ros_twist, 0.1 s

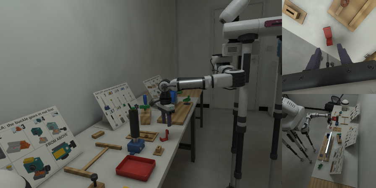R 531 442 106, 0 -2 -100, 75 -66 2, 44. Base. Camera 259 1381 517, 40 -89 -23, -92 -39 -7

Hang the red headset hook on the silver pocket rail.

twist: {linear: {x: 0.005, y: 0.003, z: -0.003}, angular: {x: 0.00, y: 0.00, z: 0.00}}
gripper: {position: 0.044}
cmd_vel: {linear: {x: 0.000, y: 0.000}, angular: {z: 0.00}}
